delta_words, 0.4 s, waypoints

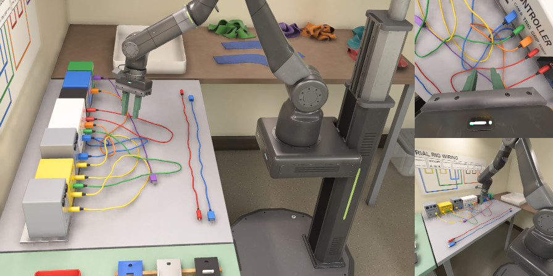R -201 798 1297, -11 97 -23, -90 0 44, 31. Base. Camera 1689, 4 56 83, 100 -6 0

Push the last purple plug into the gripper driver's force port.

R right 57 down 10 near 134 ccw 23
